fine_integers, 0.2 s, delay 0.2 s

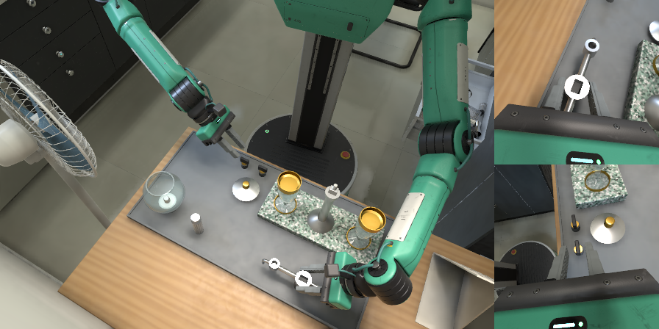R 495 -122 84, 9 70 -71, 99 -12 1, 28. L 775 161 66, 6 -69 -72, -100 -9 1, 37. Base. Camera 1035 119 925, -50 -20 -84, -36 93 0
49520,-12159,8407,-18761,-16689,-7869,2773,77507,16084,6646,18645,-16923,7466,3687,0,0,0

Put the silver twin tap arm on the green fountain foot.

49479,-12170,8439,-18761,-16692,-7875,2773,74992,16089,14652,18621,-16934,7489,2726,0,3,1
